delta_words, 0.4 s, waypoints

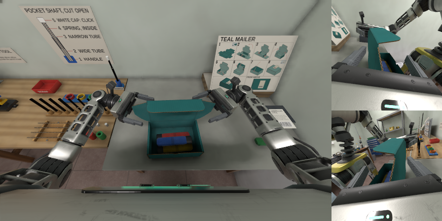R 151 361 265, -92 0 -39, -39 0 92, 110. L -79 362 253, 96 0 -29, -29 1 -96, 110. Base. Head 0 55. Camera 1325, 0 82 57, 100 0 0

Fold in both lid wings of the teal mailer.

R left 14 near 16 cw 4 open 1 L right 15 near 14 ccw 4 B500500500 E499499
